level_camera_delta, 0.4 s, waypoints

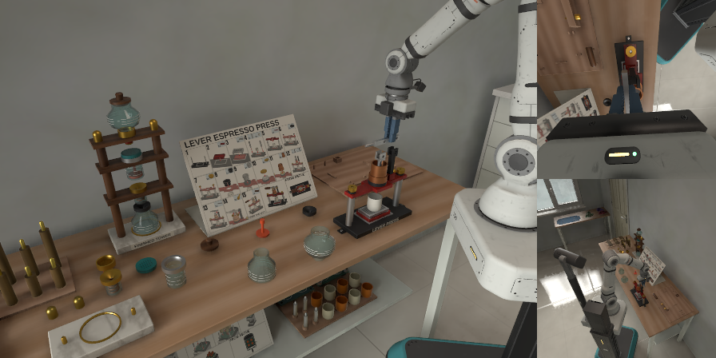R 356 458 1103, -3 100 -2, 53 0 -85, 8. Base. Camera 717, -1 47 88, 100 2 0

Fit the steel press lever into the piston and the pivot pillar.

R490505476498499505492
